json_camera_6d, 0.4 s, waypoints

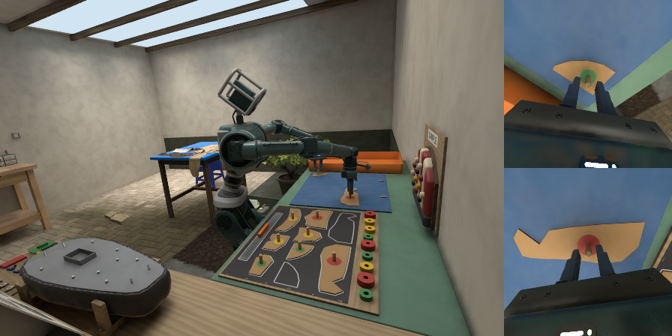R 521 120 1355, 10 96 26, -18 27 -95, 29. L 466 10 1800, 9 96 26, -99 11 -6, 29. Base. Camera 559, -10 -96 -25
{"right": {"position": [0.521, 0.120, 1.355], "rotation": [0.978, -0.048, -0.201, -0.181, 0.270, -0.946], "gripper": 0.029}, "left": {"position": [0.466, 0.010, 1.800], "rotation": [0.083, 0.251, -0.964, -0.992, 0.111, -0.056], "gripper": 0.029}, "base": [0.000, 0.000, 0.000]}

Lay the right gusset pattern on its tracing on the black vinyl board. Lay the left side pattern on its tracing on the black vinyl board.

{"right": {"position": [0.523, 0.138, 1.359], "rotation": [0.979, -0.049, -0.199, -0.179, 0.268, -0.947], "gripper": 0.029}, "left": {"position": [0.468, 0.027, 1.805], "rotation": [0.082, 0.251, -0.964, -0.992, 0.112, -0.055], "gripper": 0.029}, "base": [0.000, 0.000, 0.000]}
